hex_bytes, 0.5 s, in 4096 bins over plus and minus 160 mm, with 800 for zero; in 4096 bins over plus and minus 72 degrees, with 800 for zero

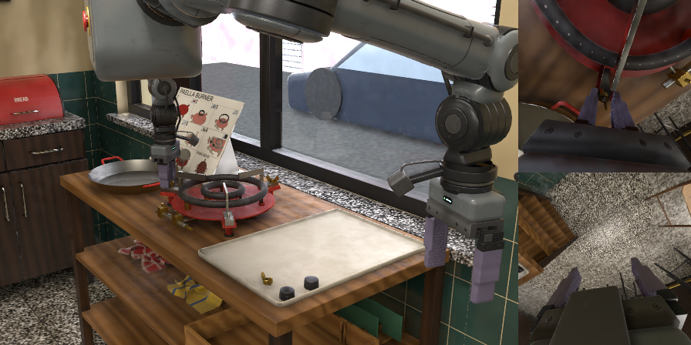R 260 367 717, 0 100 0, 30 0 -95, 94. L -279 563 1710, 0 100 0, -33 0 -95, 26. Base. Camera 1484, 0 30 95, 100 1 0

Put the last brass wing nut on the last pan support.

80080080080080080000082E82955A8037FF7D6B8C800800800
